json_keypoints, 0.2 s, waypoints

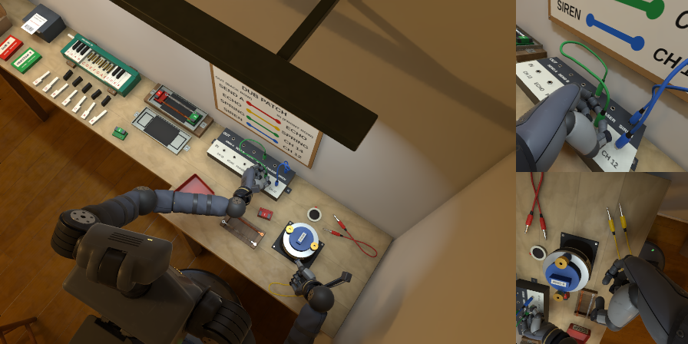R 355 -303 172, 47 78 -41, -17 -38 -91, 12, tips 17 27 106, 17 66 108, 7 43 74, -10 40 66, -21 40 59. L 614 -51 59, 63 -50 -59, -63 -78 -1, 0, tips 19 -36 105, 19 -56 107, 7 -45 63, -10 -43 56, -22 -42 51. Base. Camera 53 -301 1647, 32 17 -93, 51 -86 2
{"right": {"points": [299.2, -396.5, 222.0, 358.2, -296.8, 186.8, 352.8, -309.2, 157.5], "thumb": [17.3, 27.4, 106.3], "index": [17.3, 66.2, 107.6], "middle": [6.7, 43.3, 74.1], "ring": [-9.6, 39.8, 66.2], "little": [-21.1, 39.6, 59.2]}, "left": {"points": [538.4, 8.6, 129.6, 608.1, -59.2, 58.6, 620.7, -43.7, 58.9], "thumb": [18.9, -35.8, 104.9], "index": [19.0, -56.4, 107.0], "middle": [6.6, -44.8, 63.1], "ring": [-10.0, -43.0, 55.6], "little": [-21.8, -41.8, 51.0]}, "base": [0.0, 0.0, 0.000]}

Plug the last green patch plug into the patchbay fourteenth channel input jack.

{"right": {"points": [301.4, -396.7, 221.5, 360.2, -296.8, 186.4, 354.8, -309.4, 156.8], "thumb": [16.7, 27.3, 106.1], "index": [17.0, 66.1, 107.5], "middle": [6.7, 43.3, 74.2], "ring": [-9.6, 39.8, 66.0], "little": [-20.9, 39.6, 59.1]}, "left": {"points": [538.0, 10.0, 113.4, 606.7, -57.8, 41.5, 619.2, -42.2, 41.5], "thumb": [20.9, -57.6, 91.2], "index": [23.6, -34.4, 92.1], "middle": [6.6, -44.9, 63.1], "ring": [-10.1, -43.2, 55.2], "little": [-21.6, -41.8, 51.3]}, "base": [0.0, 0.0, -0.001]}
